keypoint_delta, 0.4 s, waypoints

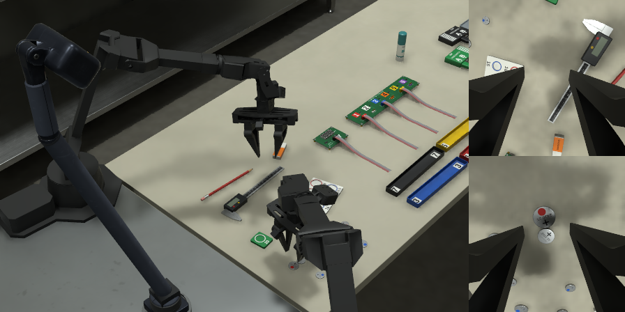R 96 1289 1219, 2 100 0, -62 1 78, 40. L 42 1173 1433, 6 96 -28, -95 14 29, 39. Camera 2132, -2 64 77, 100 3 0

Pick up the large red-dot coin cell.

R501505500500500500500500500 L502509505507498491500499499
